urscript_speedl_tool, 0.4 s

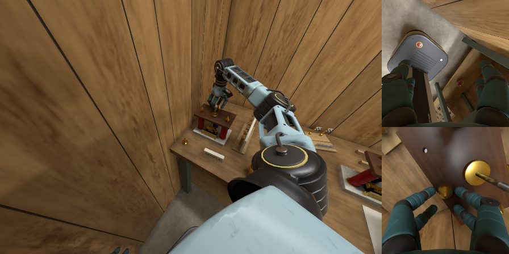R 153 441 615, 0 100 0, -88 0 -47, 31, tips 19 -24 131, 19 24 131, -19 23 131, -19 -23 131. L -254 665 -57, 21 92 33, 4 -34 94, 112, tips 19 66 131, 19 -66 131, -19 -66 131, -19 66 131. Base. Head -42 45. Camera 1375, 0 71 71, 100 0 0

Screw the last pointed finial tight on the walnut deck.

speedl(in_tool([0.000, 0.000, 0.000, 0.00, 0.00, 0.00]), a=5) # right
rq_move(220) # right
set_thumb([0.000, 0.013, 0.000]) # right
set_index([0.000, -0.027, 0.000]) # right
set_middle([0.000, -0.024, 0.000]) # right
set_ring([0.000, 0.028, 0.000]) # right
speedl(in_tool([0.000, 0.000, 0.000, 0.00, 0.00, 0.00]), a=5) # left
rq_move(0) # left
set_thumb([0.000, 0.000, 0.000]) # left
set_index([0.000, 0.000, 0.000]) # left
set_middle([0.000, 0.000, 0.000]) # left
set_ring([0.000, 0.000, 0.000]) # left
set_base([0.000, 0.000, 0.000])
set_head([0.00, 0.00])
